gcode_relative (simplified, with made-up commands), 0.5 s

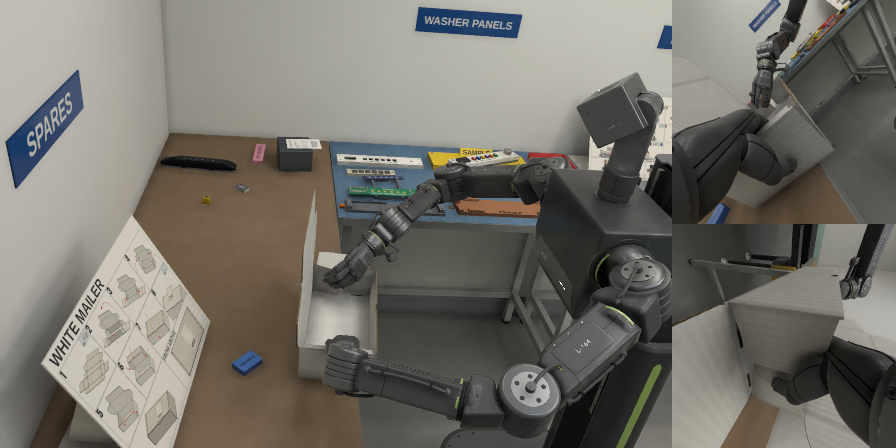R 583 -135 845, 80 -10 -59, 12 99 -1, 0, tips 16 36 102, 19 47 103, 7 45 102, -10 64 102, -23 65 91. L 567 148 839, -3 -30 -95, 9 95 -30, 9, tips 14 -30 103, 18 -52 104, 4 -53 104, -11 -54 101, -23 -57 91. Base. Camera 714 1048 1709, -9 -85 -51, -99 6 8

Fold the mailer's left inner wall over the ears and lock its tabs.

T1 G91 G1 X-0.1 Y-0.5 Z-0.1
T2 G91 G1 X0.0 Y-0.6 Z0.1 A0.0 B0.0 C0.0 S0.0
T2 M100 (thumb) -0.4 -1.1 -0.2
T2 M100 (ring) 0.4 1.1 -0.5
M100 (base) 0.0 51.9 0.1
